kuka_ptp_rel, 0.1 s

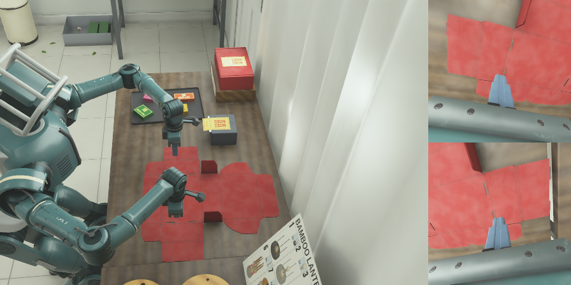R joints 98 42 -93 91 -80 88 -130, 502 -186 103, 0 10 -100, 0 -100 -10, 0. L joints 93 31 -85 90 -85 91 -121, 498 108 102, 1 -10 -99, 0 -99 10, 0. Torso joints 245. Base. Camera 536 -1081 1341, 7 71 -71, 100 -6 3

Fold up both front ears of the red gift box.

R: PTP_REL {A1 -0.11, A2 3.72, A3 -0.63, A4 5.39, A5 -1.37, A6 0.41, A7 1.73}
R: GRIP(0.5)
L: PTP_REL {A1 -0.39, A2 3.25, A3 -0.66, A4 5.54, A5 -0.74, A6 0.46, A7 2.21}
